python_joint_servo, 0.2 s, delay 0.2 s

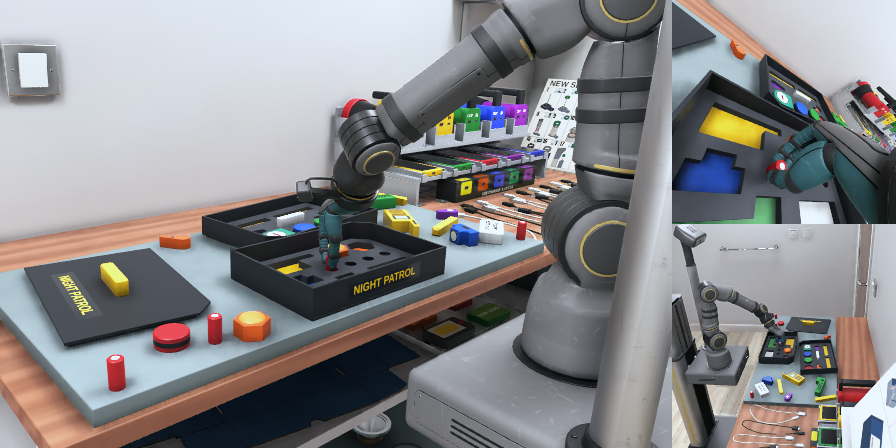R joints -43 -5 -8 135 -52 44 102, 386 119 54, 2 3 -100, 87 -50 0, 9, tips 13 27 105, 18 49 106, 3 49 106. Torso joints 480. Base. Camera -234 694 360, 70 -66 -29, -68 -73 4
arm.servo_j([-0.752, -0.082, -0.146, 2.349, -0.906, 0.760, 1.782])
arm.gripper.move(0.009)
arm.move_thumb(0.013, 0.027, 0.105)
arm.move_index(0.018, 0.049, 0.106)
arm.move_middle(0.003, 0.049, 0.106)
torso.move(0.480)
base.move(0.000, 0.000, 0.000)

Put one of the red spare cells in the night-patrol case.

arm.servo_j([-0.755, -0.104, -0.145, 2.338, -0.883, 0.784, 1.750])
arm.gripper.move(0.018)
arm.move_thumb(0.012, 0.021, 0.105)
arm.move_index(0.018, 0.057, 0.106)
arm.move_middle(0.003, 0.057, 0.106)
